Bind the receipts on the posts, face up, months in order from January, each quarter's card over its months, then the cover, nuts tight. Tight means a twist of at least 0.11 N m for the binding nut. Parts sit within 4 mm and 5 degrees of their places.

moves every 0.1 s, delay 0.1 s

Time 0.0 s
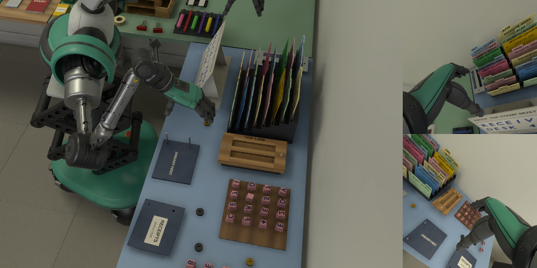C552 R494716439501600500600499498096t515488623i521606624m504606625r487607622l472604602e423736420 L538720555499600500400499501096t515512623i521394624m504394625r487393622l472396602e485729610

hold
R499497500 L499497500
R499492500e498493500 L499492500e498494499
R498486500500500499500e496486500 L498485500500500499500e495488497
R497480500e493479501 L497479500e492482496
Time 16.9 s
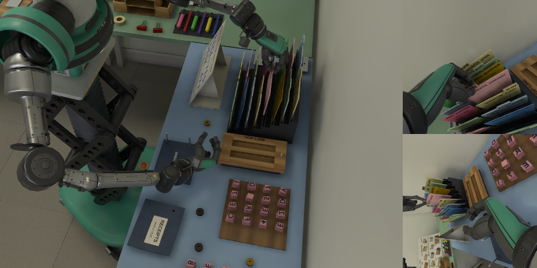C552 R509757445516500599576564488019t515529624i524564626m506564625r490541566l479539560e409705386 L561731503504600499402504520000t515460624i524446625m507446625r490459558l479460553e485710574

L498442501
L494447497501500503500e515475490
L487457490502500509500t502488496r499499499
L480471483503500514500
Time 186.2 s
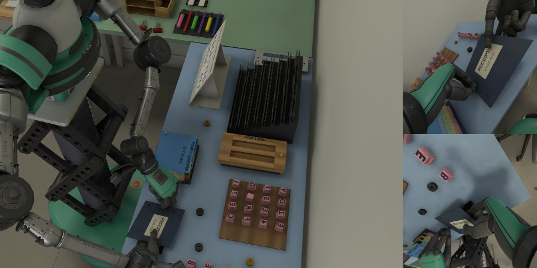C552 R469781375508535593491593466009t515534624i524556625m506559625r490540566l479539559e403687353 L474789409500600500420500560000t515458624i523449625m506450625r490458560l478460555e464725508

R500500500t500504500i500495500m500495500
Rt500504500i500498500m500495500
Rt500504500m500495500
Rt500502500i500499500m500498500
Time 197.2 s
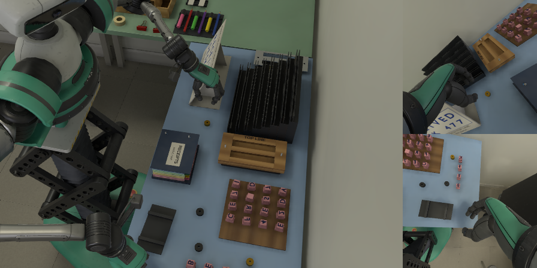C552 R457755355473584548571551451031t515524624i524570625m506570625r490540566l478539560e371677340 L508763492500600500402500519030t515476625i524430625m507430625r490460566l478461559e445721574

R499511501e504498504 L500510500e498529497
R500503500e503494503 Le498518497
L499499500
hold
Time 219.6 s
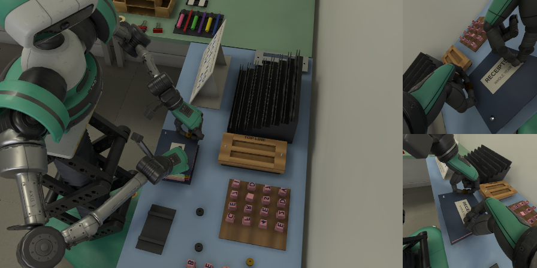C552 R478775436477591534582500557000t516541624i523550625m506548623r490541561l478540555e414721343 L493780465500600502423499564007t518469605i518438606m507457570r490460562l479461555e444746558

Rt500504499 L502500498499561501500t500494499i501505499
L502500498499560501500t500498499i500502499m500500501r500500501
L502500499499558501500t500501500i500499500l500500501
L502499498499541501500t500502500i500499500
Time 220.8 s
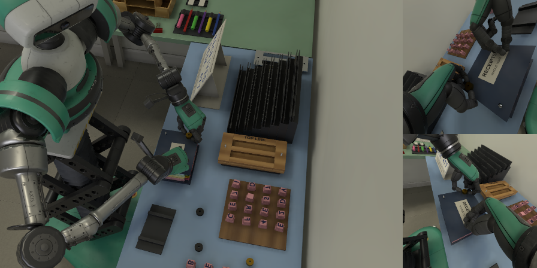C552 R478775436477591534582500557000t515541624i523550625m506548623r490541561l478540555e414721343 L493779465499600500417499555012t518473606i517434608m507457573r491460564l478461558e444746558

L500499500500437499500
L499500500501452499500
L499499499501475499500t500498499i500501499r500500499l500500499
Lt501496497i501503497m500500497r500500497l501500498
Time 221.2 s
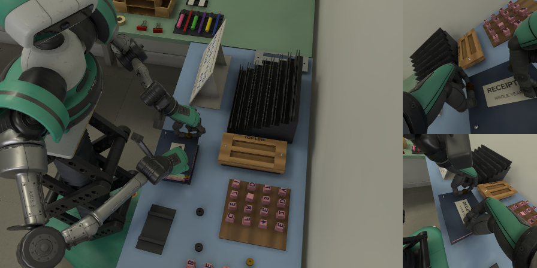C552 R478775436477591534582500557000t515541624i523550625m506548623r490541561l478540555e414721343 L492779465500600500400500493008t517470607i518437608m507457574r491459566l478461560e439757541

Rm500501501 Lt501495497i501505497l501500497
Lt500498499i500502499m500500497r499500497
L501500499t500497500i500503500m500500497r499500497l500500498
L501500499501506500500m500500497r500500497l500500498
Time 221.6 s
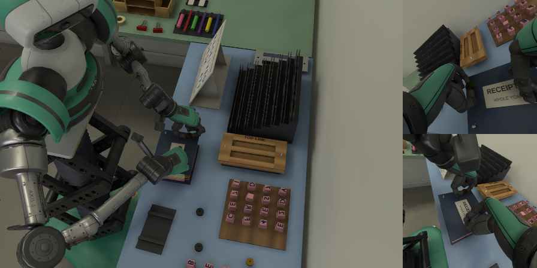C552 R478775436477591534582500557000t515541624i523550625m506548623r490541561l478540555e414721343 L492779465501600500400501492007t518470606i518438607m507457570r490460562l479461556e439757540

Rm500501502 L502501499501527501500t500497499m500500497r500500497l500500498
L502501499500549501500m500500497l500499498
L502501499500561501500i501503498r500499498l500499498e515462555
L502501498500563501500t500496498i501504498m500499498r500499498
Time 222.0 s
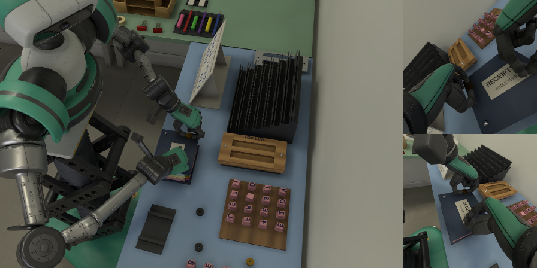C552 R478775436477591534582500557000t515541624i523550625m506548623r490541561l478540555e414721343 L493779465500600501412499548007t518469606i518438608m507457566r490459559l478460554e443748555

L501501498500562501500m500499498r500499498l500499498
L501500498499560501500
L502500498499559501500t500499500i500501500m500501500r500500501l500500501
L502500498499557501500t500501500i500499500m500501501
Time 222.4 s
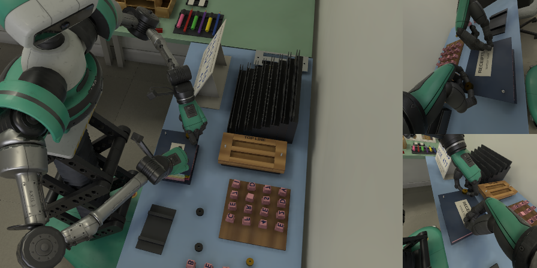C552 R478775436477591534582500557000t515541624i523550625m506548623r490541561l478540555e414721343 L493779465501600502479498598007t518469606i518438607m507456564r490459558l478459552e453735563

L501500498498539501500t500502500i500499500
L501500498499515501500t500503500i500498500m500500501
L500500500500482501500t499503500i499498500
L499500500500457501500i500498500e475511510
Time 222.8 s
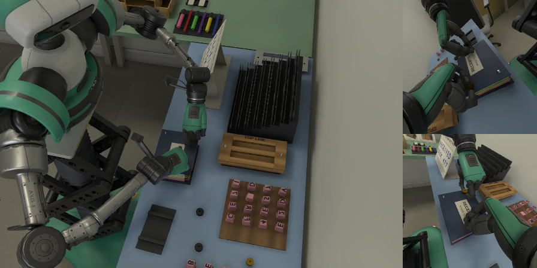C552 R478776436477591534582500557000t515541624i523550625m506548623r490541561l478540555e414721343 L494779464500600501502499600011t518472606i518435607m507457566r490459559l478459554e457734561

L499500501499444500500t499502500e466522505
L499500501499441499500t500501500i500499500m500500501r500500501
L500500500500439499500
L500500500500437499500t500499500i499501500m500500506r500501505l501502505
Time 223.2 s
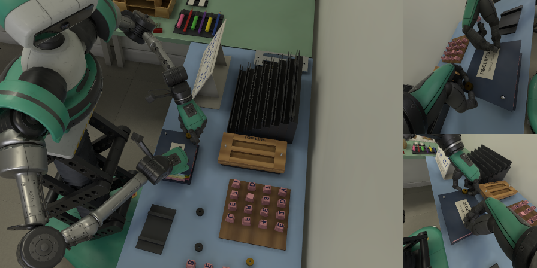C552 R478775436477591534582500557000t515541624i523550625m506548623r490541561l478540555e414721343 L493780465499600501429499571013t517474606i518434607m507457567r490459560l478459554e444744560

L500499500500436499500t500495500i500504500m499500508r500501506l501502506
L499499500500437499500
L499499500501454499500t500496500i500503500
L499499499501479499500t501499499i500501499
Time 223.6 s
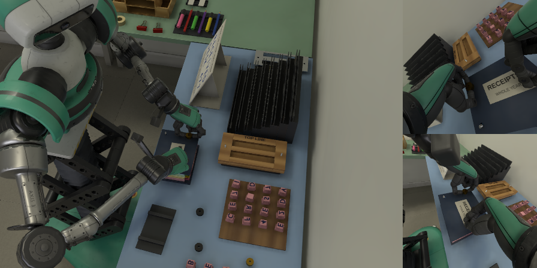C552 R478775436477591534582500557000t515541624i523550625m506548623r490541561l478540555e414721343 L493779465500600499400500497009t517471607i518437608m506457574r490460565l479461559e437758541

L501501499501512500500t501497498i501504498m500500497r500500498l500499498
L502501499501541501500t501496498i501505498r500500497l501500497
L502500499501558500500i501504498m500500497r500500497l501500497e516467554
L501500499501563500500t500496498i501504498m500500497r500500497l501500497
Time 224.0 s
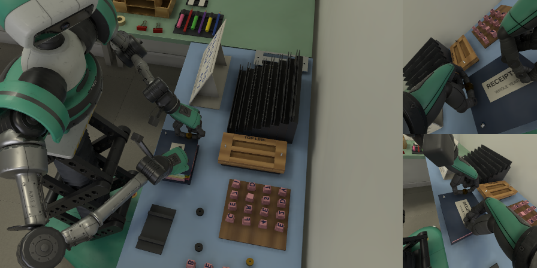C552 R478775436477591534582500557000t515541624i523550625m506548623r490541561l478540555e414721343 L493780465500600501408500540007t518470606i518438607m506457571r490460563l479461557e440752552

L501500499500562501500t500495498i501505498m500500497r500500497
L501500498500561501500t500496499l500500498
L502500498499560501500t500498499i500502499r500500499l500500499
L502500498499560501500t500501500i499500500m500500502r500500502l500500501
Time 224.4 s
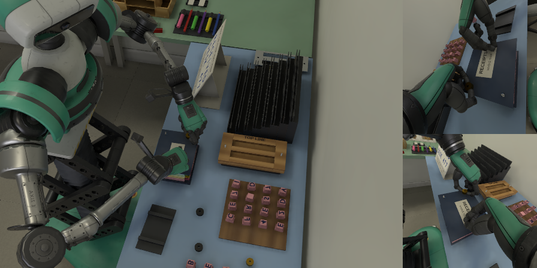C552 R478775436477591534582500557000t515541624i523550625m506548623r490541561l478540555e414721343 L493780465501600502471498596006t518469606i518438607m506457568r490460560l479461554e451738562

L502500498498547501500t500502500i500499500r500500502
L501499498498525501500t499503500i500499500
L501500500499495501500t499502500i500498500
L500500500500466501500t499502500
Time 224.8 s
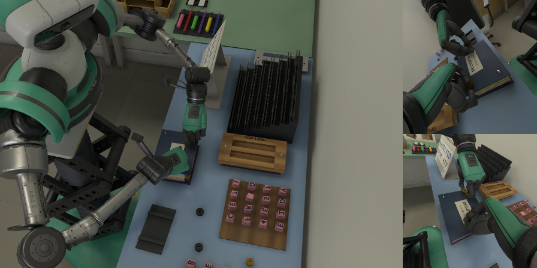C552 R478776436477591534582500557000t515541624i523550625m506548623r490541561l478540555e414721343 L494779464500600500507500600010t518472606i518436607m506457570r491460562l479461556e456736560

Rt501503499 L499500501500448500500e474508511
Rm500502502 L498500500500442499500t500501500
L499499500500440499500i500499500m500500501r500500501l500500501
L500499500499438499500r500500502l500500502
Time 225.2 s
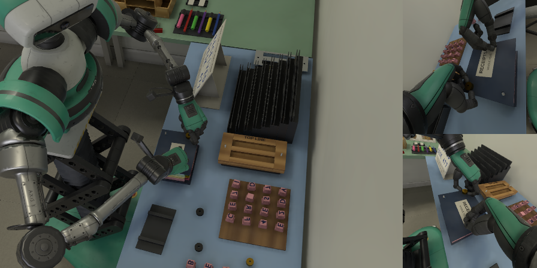C552 R478775436477591534582500557000t516541624i523550625m506548623r490541561l478540555e414721343 L493780465499600501435499576012t518473606i518435607m506457570r491460562l479461556e446742561

L501499500499437499500t500496501i500504501m500500504r499500504l500500504
L500500500500437499500i500504501
L499499500501446499500t500496500i500504500
L499499499501468499500t500499499i500500499
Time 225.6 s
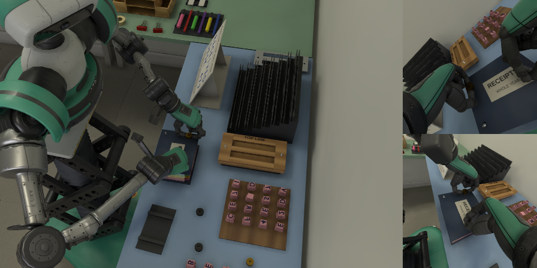C552 R478775436477591534582500557000t516541624i523550625m506548623r490541561l478540555e414721343 L493779465500600499400500502009t517471607i518437608m506457574r490460566l479461560e439756543

L501500499502498500500t501496498i501503498m500499498r500499498l500500498
Rm500501502 L502501499502530500500t501495497i501505497m500500497r500500497l501500497e509485530
L502501499501552500500i501504498m500500497
L501500499501562501500m500500497r500500497l501499497
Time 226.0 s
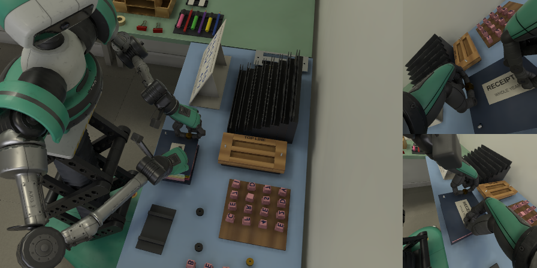C552 R478776436477591534582500557000t516541624i523550625m506548623r490541561l478540555e414721343 L493780465500600501405500531007t518470606i518438606m506457571r490460563l479461557e441752551

Rt500504499 L501500499500563501500t500495498i501504498m500500497r500500497
L501500498500562501500i501505498m500500497l500500498
L502500498499560501500t500497499i500504499m500500499r500500499l500500499
L502500498499560501500t500499500i500501500m500500501r500500501l500500501
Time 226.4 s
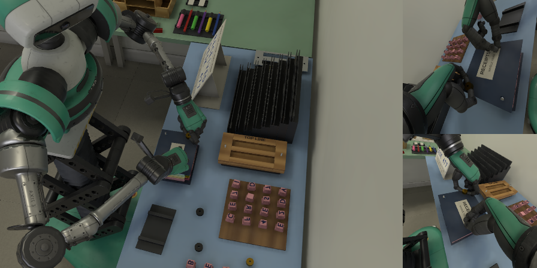C552 R478776436477591534582500557000t516541624i523550625m506548623r490541561l478540555e414721343 L493780465500600502463498593006t518469606i518438606m506457568r490460561l479460555e450738563

L502499498499555501500t500501500i500499500m500500502
L501499498499534501500t499502500i500499500
L501500499499508501500t499503501i500498500
L500500500499477501500t499503500
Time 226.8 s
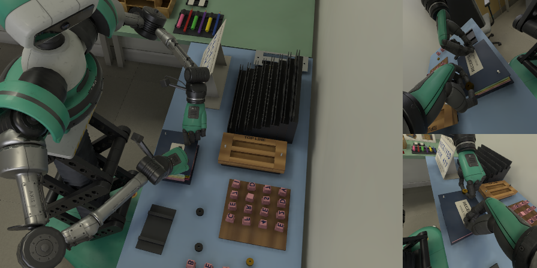C552 R478776436477591534582500557000t516541624i523550625m506548623r490541561l478540555e414721343 L493779464501600501510499599010t518471606i518436607m506457570r490460562l479460556e457735560

L500500501500454500500
L498500501500443500500t500501499e473514507
L499500500499440499500
L499500499499439499500i500499500m500500502r500500502l500500501
